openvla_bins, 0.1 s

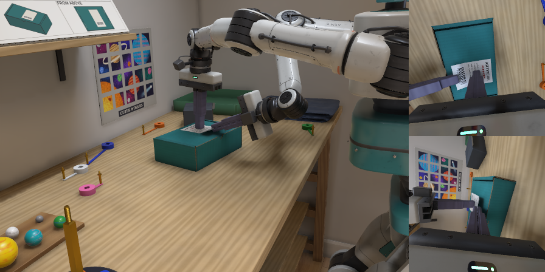R 38 -27 1146, -73 21 65, 33 94 7, 0. L -14 -36 1186, -1 94 34, -80 -21 56, 0. Base. Camera 1216, -4 -95 -31

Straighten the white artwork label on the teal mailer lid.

128 128 128 128 128 128 0 128 129 128 128 128 128 0 128 128 128
